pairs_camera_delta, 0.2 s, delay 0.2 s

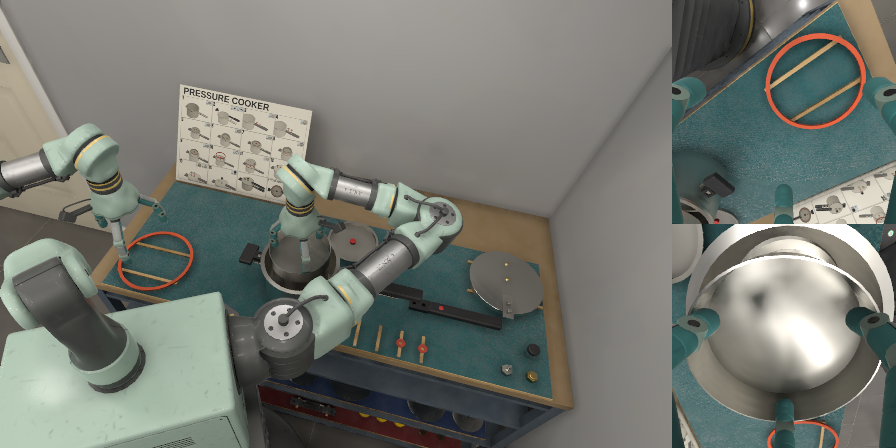R -87 59 990, -7 63 77, -71 51 -48, 108, tips 0 -63 147, 54 31 150, -53 32 150. L -461 18 924, -7 64 76, -94 -29 16, 130, tips 0 73 147, 63 -36 147, -63 -37 147. Base. Camera 976, 7 -64 -76

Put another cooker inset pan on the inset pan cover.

R: position x=-4 y=+34 z=+33 rotation rx=-0.5 ry=-0.1 rz=+0.1 grip=+34 thumb thumb_x=+0 thumb_y=-39 thumb_z=-15 index index_x=+47 index_y=+27 index_z=-27 middle middle_x=-47 middle_y=+25 middle_z=-27 | L: position x=+0 y=+0 z=+1 rotation rx=+0.0 ry=+0.0 rz=+0.1 grip=+1 index index_x=+0 index_y=+0 index_z=+0 middle middle_x=+0 middle_y=+0 middle_z=+0 | base forward=+0 left=+0 turn_left=+0.0
